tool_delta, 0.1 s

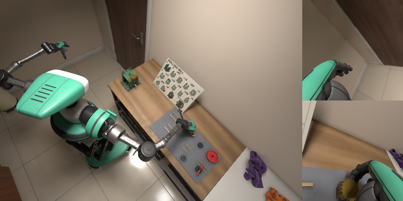R 387 1130 352, 0 100 0, 99 0 16, 46, tips 15 15 125, 24 76 126, 6 77 126, -10 40 66, -21 39 59. L -649 929 921, -1 98 21, -1 21 -98, 96, tips 15 12 123, 21 -106 124, 4 -106 125, -13 -107 122, -28 -104 102. Base. Camera 1187, 7 88 46, 100 -7 0

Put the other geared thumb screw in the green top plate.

R500500500500500500483t502516497i499494498m500491497r500500498l500500498 L500500500 B500500500
